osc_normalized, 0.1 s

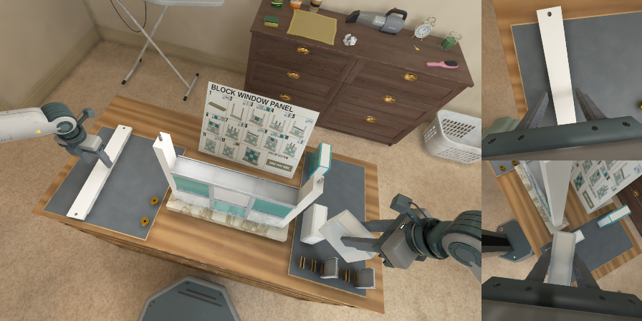R 466 -361 303, 17 23 -96, 82 -58 0, 50. L 532 494 63, 0 1 -100, 8 -100 -1, 69. Base. Camera 257 -59 878, 49 5 -87, 27 -96 10

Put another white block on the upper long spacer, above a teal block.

[-0.031, 0.034, 0.030, 0.001, -0.001, 0.116, 0.38, 0.000, 0.000, 0.000, 0.000, 0.000, 0.000, -0.08, 0.000, 0.000, 0.000]
